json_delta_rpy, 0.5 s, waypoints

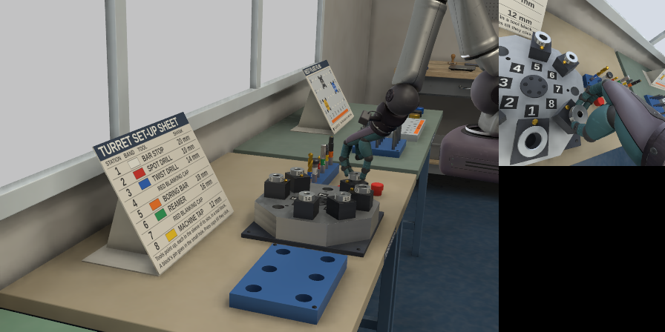R 354 142 132, 0 0 -100, 94 -34 0, 29, tips 15 25 124, 24 68 125, 6 70 125, -10 42 56, -22 42 51. Base. Camera -185 1636 590, 48 -83 -27, -86 -50 2

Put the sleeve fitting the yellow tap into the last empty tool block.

{"arm": {"position": {"x": -0.5, "y": -0.1, "z": -7.7}, "rotation": {"roll": 0.1, "pitch": -0.1, "yaw": 0.0}, "grip": 0.15, "thumb": {"thumb_x": 1.9, "thumb_y": 20.1, "thumb_z": -6.0}, "index": {"index_x": -2.0, "index_y": -10.0, "index_z": -3.0}, "middle": {"middle_x": 0.0, "middle_y": -10.0, "middle_z": -4.0}, "ring": {"ring_x": 0.0, "ring_y": 1.0, "ring_z": 0.0}, "little": {"little_x": 0.6, "little_y": -0.5, "little_z": 0.3}}}
